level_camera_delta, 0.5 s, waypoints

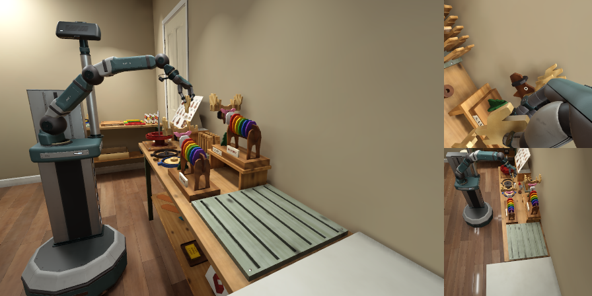R -192 61 1204, 18 94 -29, 85 0 52, 5, tips 15 37 124, 24 56 126, 6 56 125. Base. Camera 1254, 1 26 97, 100 -3 0

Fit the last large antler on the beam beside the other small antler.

R540548485505507491495t501510497i499495498m500496498 B500500500
